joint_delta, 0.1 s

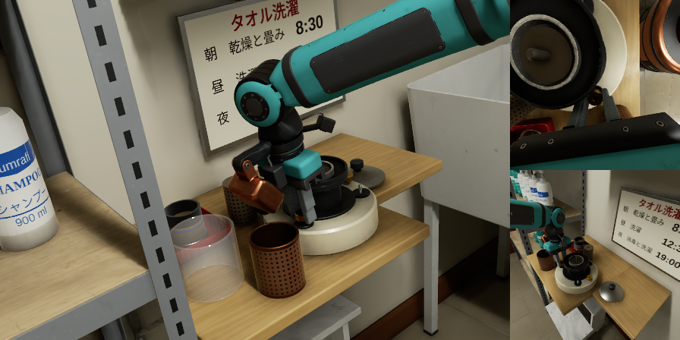R joints -16 5 105 -8 72 -73, 669 137 74, -1 -14 -99, -100 -1 1, 25. Camera 59 667 518, 74 -54 -40, -64 -75 -16

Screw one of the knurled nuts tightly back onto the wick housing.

R500500501499497505515
